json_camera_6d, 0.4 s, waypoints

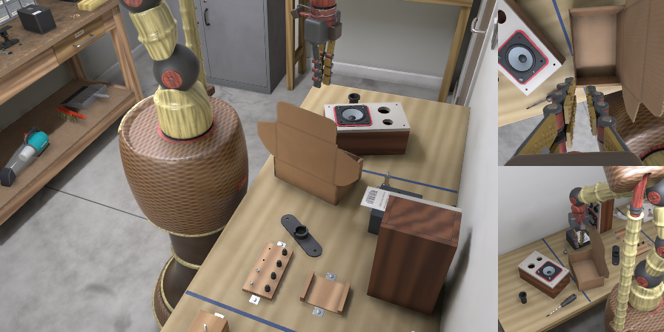R 193 -236 1189, 7 74 67, -65 54 -53, 14. Base. Camera 935, -7 -75 -66
{"arm": {"position": [0.193, -0.236, 1.189], "rotation": [0.758, 0.394, -0.520, -0.648, 0.542, -0.535], "gripper": 0.014}, "base": [0.000, 0.000, 0.000]}

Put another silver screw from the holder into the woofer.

{"arm": {"position": [0.131, -0.195, 1.083], "rotation": [0.745, 0.403, -0.531, -0.664, 0.522, -0.535], "gripper": 0.014}, "base": [0.000, 0.000, 0.000]}
